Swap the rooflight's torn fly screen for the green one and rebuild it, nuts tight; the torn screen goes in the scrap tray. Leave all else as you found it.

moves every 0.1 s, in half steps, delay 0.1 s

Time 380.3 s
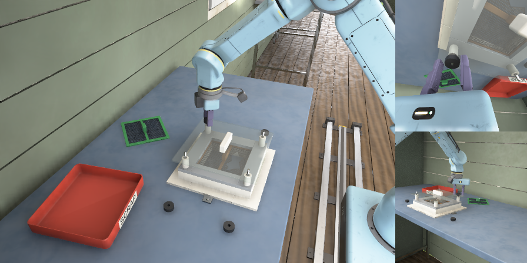C536 R507628432500600500510500400035e568528405

R484500504502616499500
R483500507502618499500
R488500511500618500500e473508481
R490500515499618498500
R494500517499618498500
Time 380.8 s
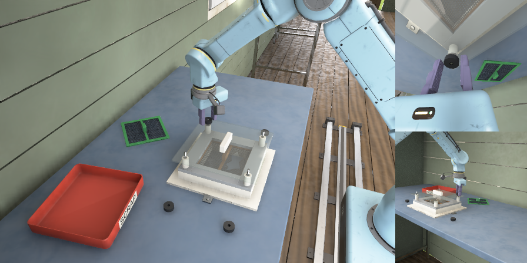C536 R503627434500600500415500447035e560529398

R495502516500618500500
R502502515502618499500
R504500516501618497500
R506500515499616498500
R512500514500618500500
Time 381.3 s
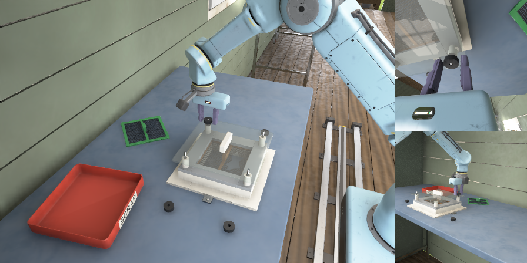C536 R503627439500600500415500552035e552531391

R515500510500618500500
R514500504500606500465
R509500500500564500500
R503500494500510500500e503494498
R497500495500448500500e516492516
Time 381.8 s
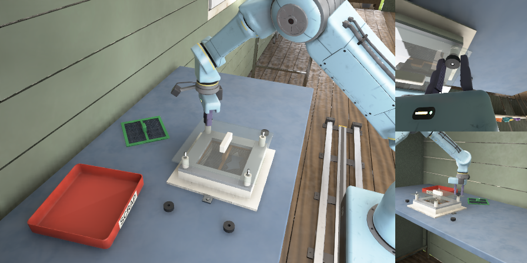C536 R506627440500600500481500598027e547533385

R491500496500402500500
R492500493501384502500
R492500493501380502500
R495500491500380500500
R497500490501380502500
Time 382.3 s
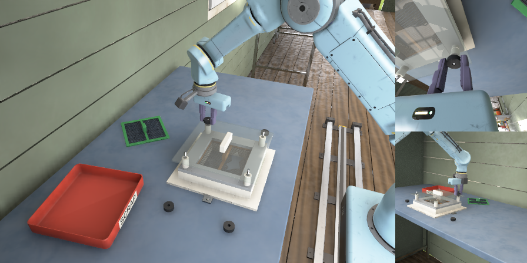C536 R504627438500600500410500544026e552531390

R500500491501380502500
R502500492499380503500
R505500493499380503500
R506500494499380503500
R509500495499382503500e535498533
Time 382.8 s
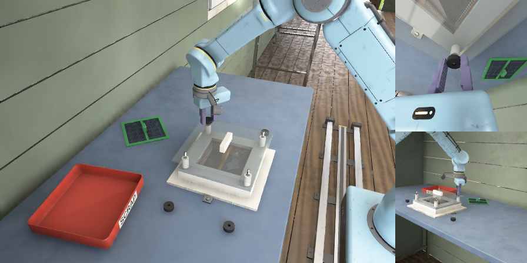C536 R505627434501600500420500439026e559529397

R510500497499380503500e538498534
R510500501499380503500e535500533
R511500503499380503500e535502533
R510500506498382504500
R508500507498386504500
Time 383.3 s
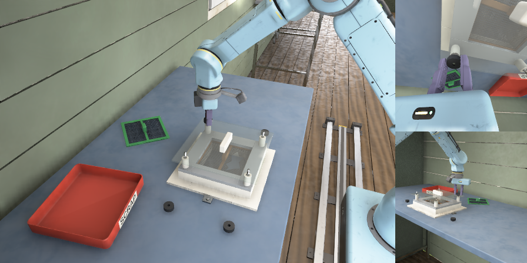C536 R508627433501600501518500402026e567529405

R508500509498386501500
R506500510498390501500
R504500511498390501500
R502500512498392501500
R500500512498394501500
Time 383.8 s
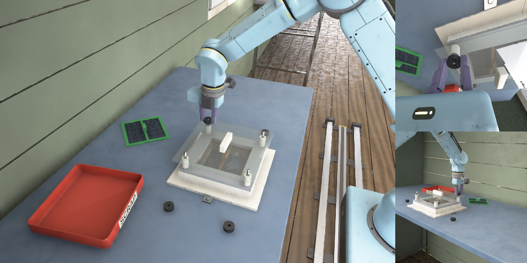C536 R510627436500600501594500466026e574531413

R498500513498394501500
R499500510498412501510e521524534
R504500507498452501500e519516526
R508500502498502501500e504496500
R505500493500552500500e485480474
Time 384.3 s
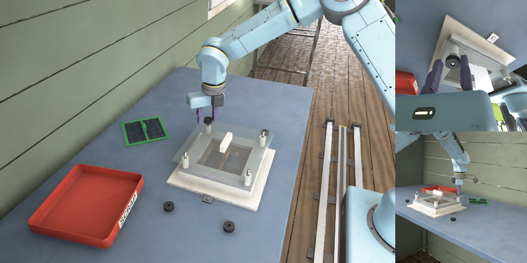C536 R511627438500600500594500533036e579536420

R501500486500588500500
R498498485500602500500
R497500486499604498500
R492500486501604497500
R490500487502606499500
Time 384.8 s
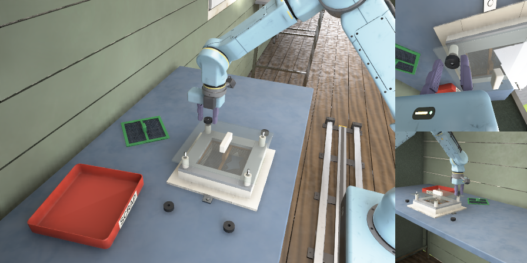C536 R510627435500600499588500452036e575531412

R489498488502608499500
R486500492500610500500
R484500495500612500500
R484500500502616499500
R483500503501618497500
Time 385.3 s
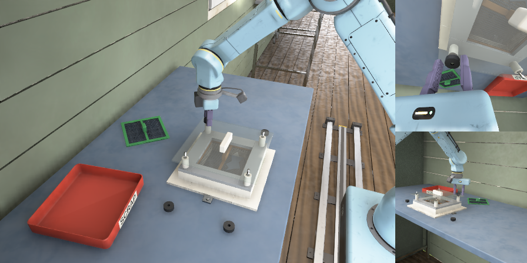C536 R507627433500600500503500400036e567528404

R482500505499616498500
R484500509500618500500
R488500511502618499500
R492500514502620499500e474508483
R495502516499618498500e475510484
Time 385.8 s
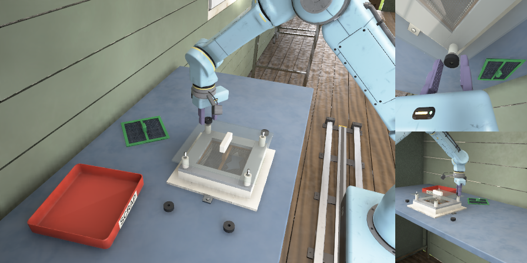C536 R503627435500600500412500452036e558529396

R498502517499618498500e473510481
R500502516500618500500
R504500516500618500500
R509498516500618500500
R511500512499618498500
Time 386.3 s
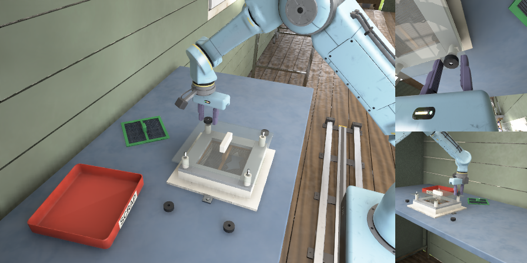C536 R503627439500600500418500558036e551531390

R517502509499618498500
R514502504502594499464
R507498496502550499500
R503498494
hold
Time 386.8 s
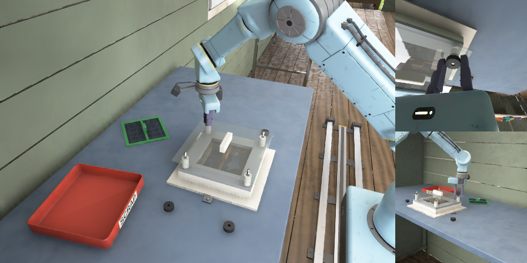C536 R506627440500600500483500598027e546533384

hold
hold
R501500502
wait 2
R496500500500450500500
R492500498498400501500
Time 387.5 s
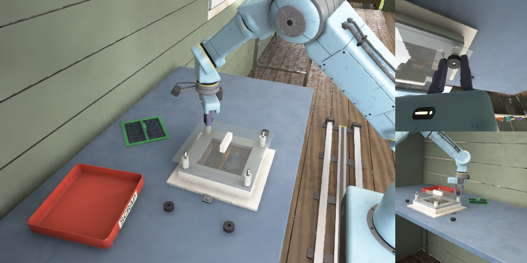C536 R506627440500600500479500598026e546533383

R492500493498380501500
R493500492499380503500
R495500491499380503500
R498500492500382500500
R500500491501382502500
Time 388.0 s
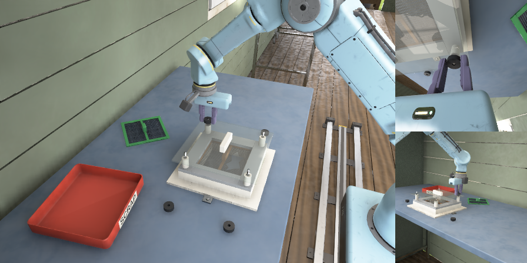C536 R504627437500600499403500526026e552530390

R502500492501380502500
R505500493501380502500e534494531
R506500494499380503500
R509500495499378503500
R510500497499380503500
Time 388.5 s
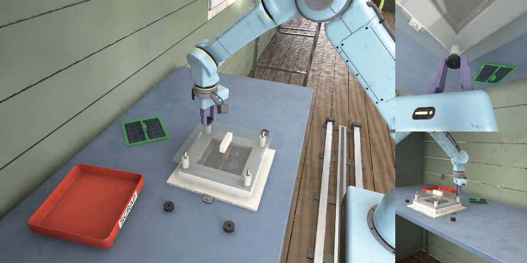C536 R505627434501600500434500425026e560529398

R509500500499380503500
R510500501499382503500
R509500504498382504500
R508500507498384504500
R508500509497388502500
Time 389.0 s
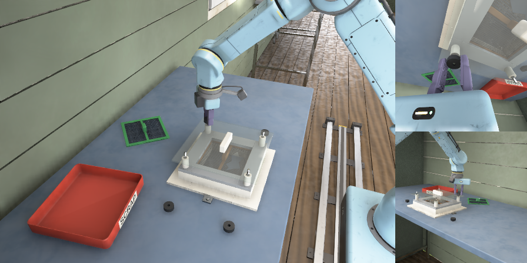C536 R508627434501600500537500407026e568528405

R506500510498390501500
R504500511498392501500
R502500512498392501500
R500498512498392501500
R500498512498394501500e522522536
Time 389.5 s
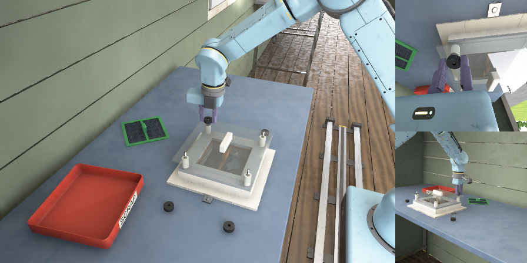C536 R510627436500600500599500483026e574531413

R499498510498408501510
R504498507498450501509
R508498502498498501500
R506500494500550500500
R502502487500586500500
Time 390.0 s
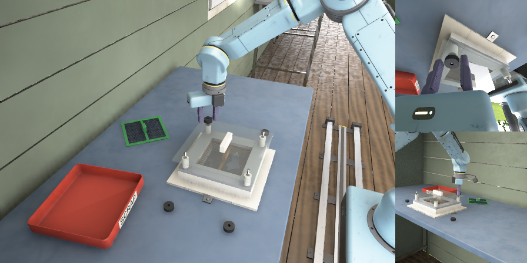C536 R511627438500600500596500527035e578534418

R497500483500600500500
R497500486500604500500
R494500485500604500500
R492500486499606498500
R487500489501608497500
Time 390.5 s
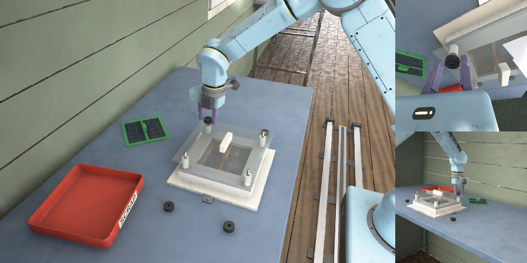C536 R510627434499600500578500437035e574530411

R486500492502610499500
R485500495500612500500
R483500498500616500500
R480500502501616497500e470504476
R484500504501618497500
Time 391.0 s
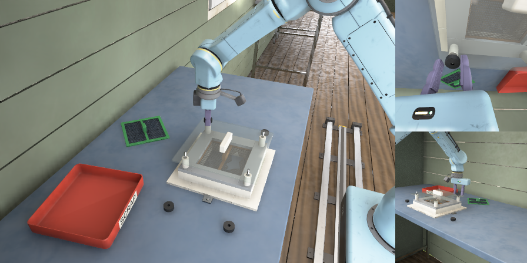C536 R506627433500600500483500401035e565528402

R487500510500618500500
R488500511500616500500
R490500515499618498500
R493502516499618498500
R497502515502618499500
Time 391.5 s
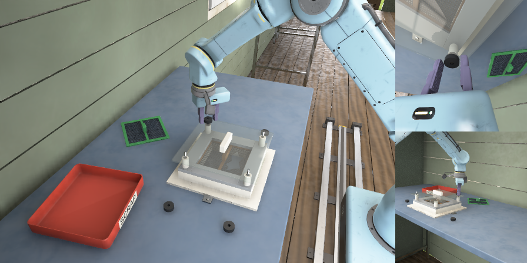C536 R503627436500600499404500471035e557530395

R503500517502618499500
R504500516499618498500
R509500516499616498500
R511500512500616500500
R515500510500618500500
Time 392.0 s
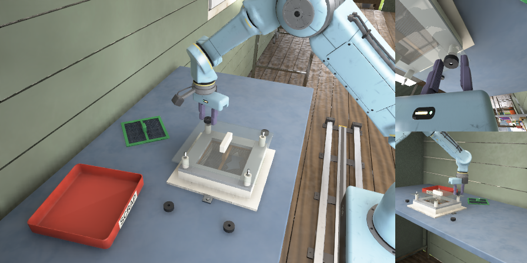C536 R504627440500600500431500573035e550532389

R512500505499600498465
R507500496499552498500
R503500494500498500500
R495500496501438502500e520488519
R491500496501396502500
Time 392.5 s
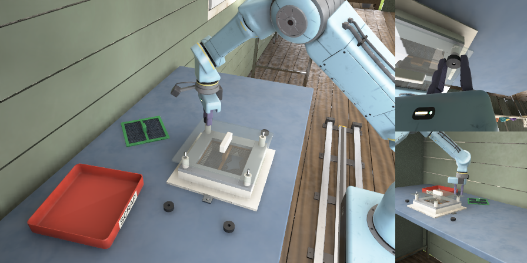C536 R506627440500600499472501596026e547533384

R492500493501380502500
R493500492501380502500
R495500491501380502500
R497500490501382502500
R500500491501380502500
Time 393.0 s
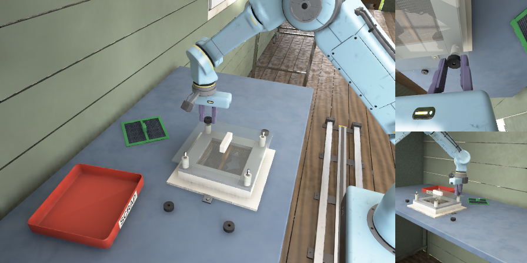C536 R504627437501600500402501519026e553530391

R502500492499380503500
R505500493499380503500
R506500494499380503500
R509500495499380503500
R510500497499380503500
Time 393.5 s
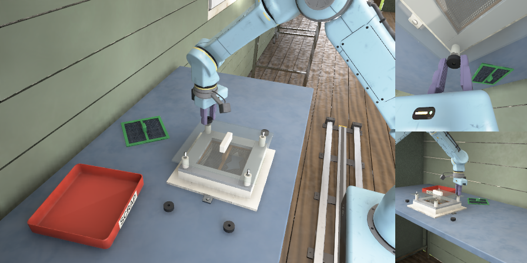C536 R505627434501600500439501421026e560529397

R510500501498380504500e538502538
R511500503498382504500e539504540
R510500506499384503500
R508500507498384501500
R508498509498388501500
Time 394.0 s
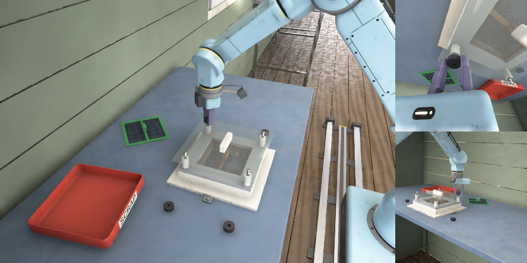C536 R508627434501600500543500410026e568528406

R506498510498392501500
R504498511498390501500
R502496512498392501500
R500496512498394501500
R500498512498396501500
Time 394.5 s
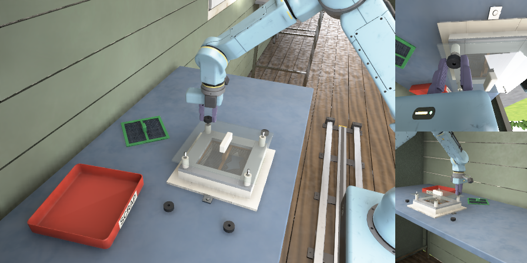C536 R510626436500600500599500490026e575531414

R498500508498420501500
R499500503498462501500
hold
hold
hold
R500476500
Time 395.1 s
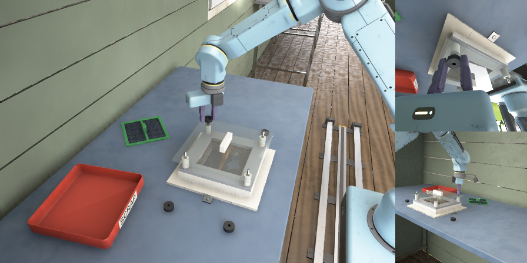C536 R510626438500600499594500535026e578534418

R501452502500504500500
R505440509502526499500e514476485
R508448518501554497500e512480484
R511468528500584500500
R513488534500606500500
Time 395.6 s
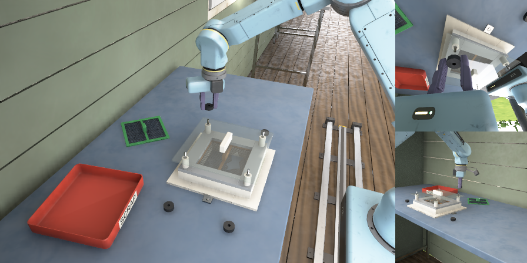C536 R511615440500600500599500515026e580529415

R514498540500616500500
R516502539499616498500
R516500539501616497500
R515502538502616499500
R515508538502616499500
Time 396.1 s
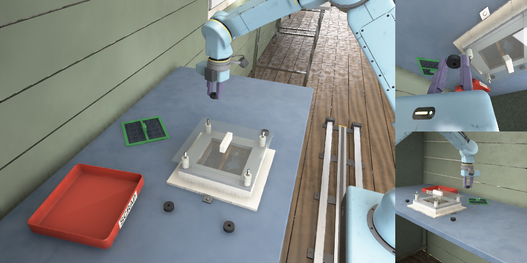C536 R514614450500600499562499421026e578528412

R516522539502616499500
R512556533500600500500
R512590525499580498500
R507610517499548498500e475550533
R501610506502520499500e479552535
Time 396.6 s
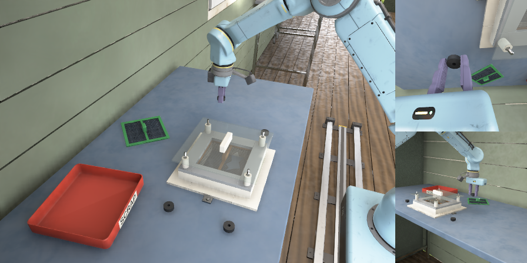C536 R518625459500600499471499404026e572533413

R501586502e484542525
R500562500e487532517
R502538499e492520509
R502526499e494514506
hold
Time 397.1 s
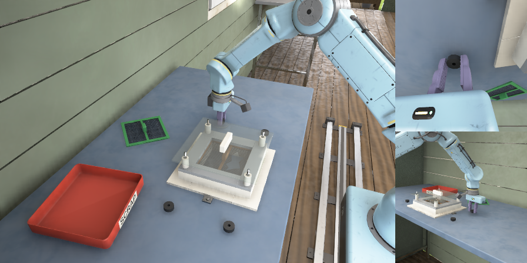C536 R518646460500600500463500407026e567544420

hold
R499502498500500500510
hold
hold
hold
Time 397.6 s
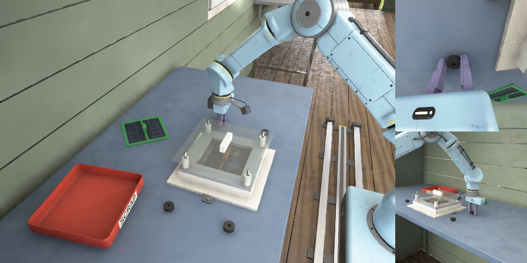C536 R518648460500600500463500407032e567545420

hold
hold
R498484497
R496462493
R497428495
R500404496498504501500
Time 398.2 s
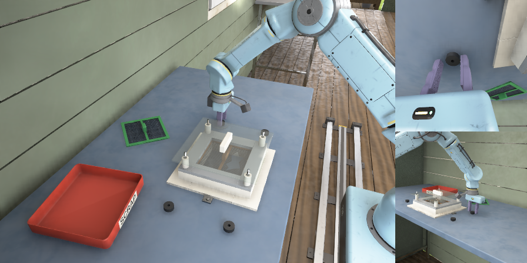C536 R518644459500600500463500407036e567542419

R499390482500516500500
R497392463500534500496
R494412432500560500500
R495444411499582498494
R495472402499590498500
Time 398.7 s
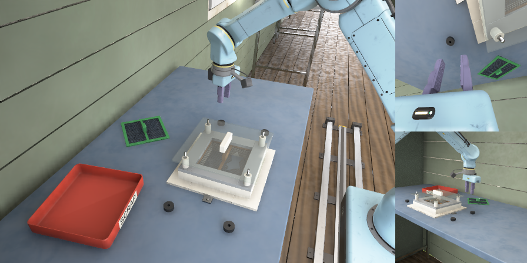C536 R517617451499600500439500420032e572526405

R493490403499590498500
R494498404499590498500
R493500403499590498500
R495502402500588500497
R495518418500576500500
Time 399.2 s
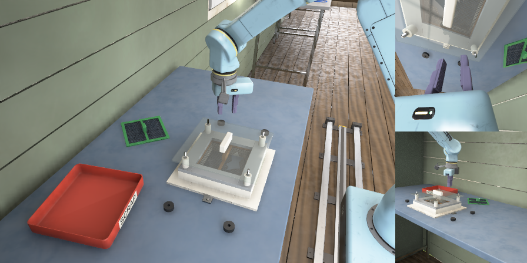C536 R516614424500600500400500493029e569515384

R495540438499558498500
R498556464499536498500
R501560486
R502544499e483516519
R498526501500500500500
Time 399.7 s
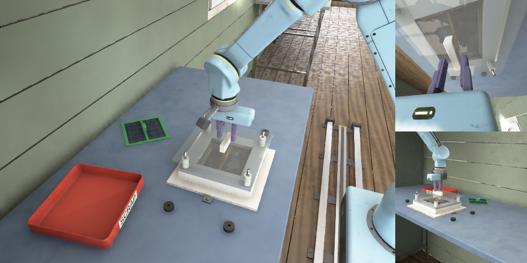C536 R516624410500600500407500538026e563516376

R500510500
hold
hold
hold
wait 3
R503500498
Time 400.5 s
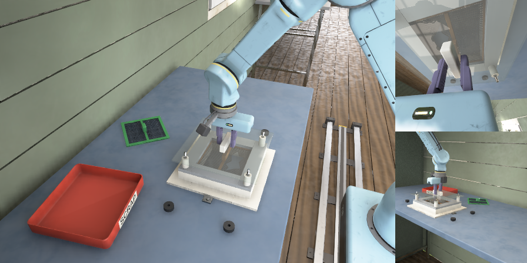C536 R516628410500600500407500538026e562517378

R507500496500500500474
hold
hold
R500500500
hold
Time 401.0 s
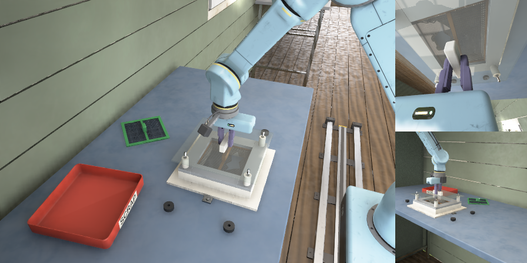C536 R517628410500600500407500538016e562517378

hold
hold
hold
R500470500
R503442505
R511430528
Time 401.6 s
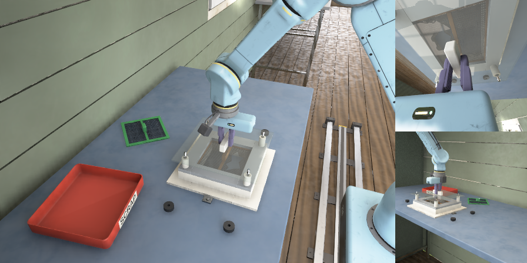C536 R516626410500600500407500538015e563516377

R524440558
R535464590
R545488612
R549500622
R551500623
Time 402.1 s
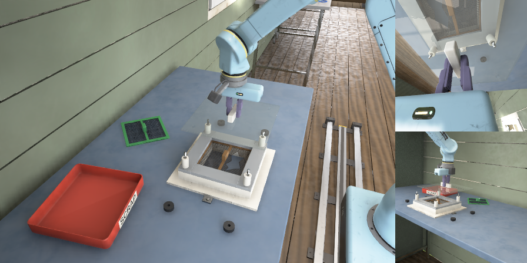C536 R524614428500600500407500537015e571514382

R552498624
R552500624
R551498623
R550498621501500502500e520542576
R549502622e522550579
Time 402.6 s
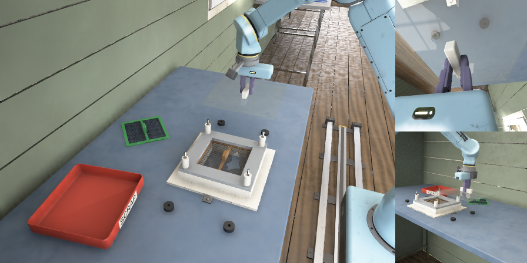C536 R537614462500600500407500537015e574522401

R550508621
R545532612
R540560599
R526594566
R514614533
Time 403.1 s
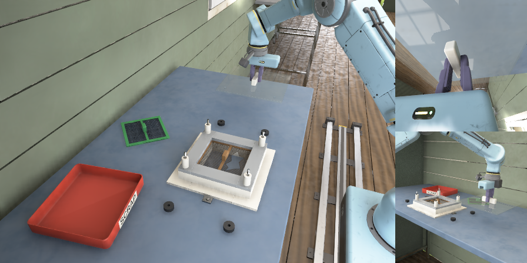C536 R550621493500600500407500537015e578539422

R503606510
R498580501
R496552498
R498530497
R499512498
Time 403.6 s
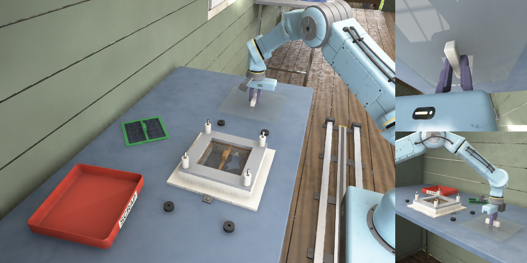C536 R551645498500600500407500537015e576553431

hold
hold
R500498500
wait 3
R500500500500500500510
hold
hold
